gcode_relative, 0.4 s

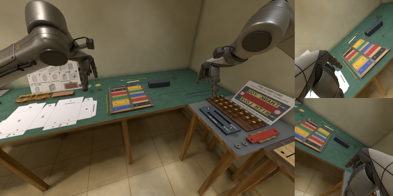R 523 -287 348, 0 0 -100, 100 0 0, 72, tips 9 -10 133, 17 109 135, 7 47 81, -11 43 72. L 602 180 362, 0 0 -100, -100 0 0, 73, tips 9 10 133, 17 -112 134, 7 -47 81, -11 -43 72. Base. Head -6 35. Camera 142 -10 578, 82 -9 -57, -10 -99 0

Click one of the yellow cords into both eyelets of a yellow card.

T1 G91 G1 X0.5 Y0.1 Z-0.2 A0.0 B0.0 C0.0 S72.3
T2 G91 G1 X0.4 Y0.1 Z-0.3 A0.0 B0.0 C0.0 S73.8
M100 (base) 29.7 -1.6 0.6
